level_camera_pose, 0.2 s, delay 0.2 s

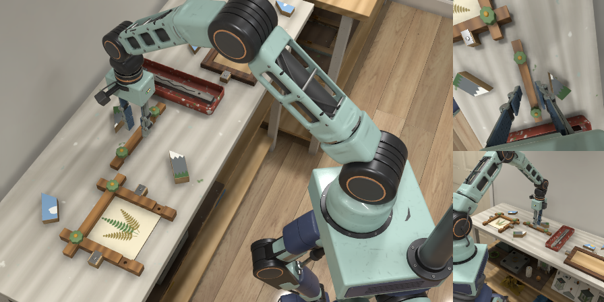R -197 1082 857, 0 100 -1, -89 0 46, 37. Base. Camera 1930, 2 81 58, 100 -2 0
R451771464500600499411500546037 B500500500

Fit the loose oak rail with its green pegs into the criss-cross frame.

R451776464500600499411500546037
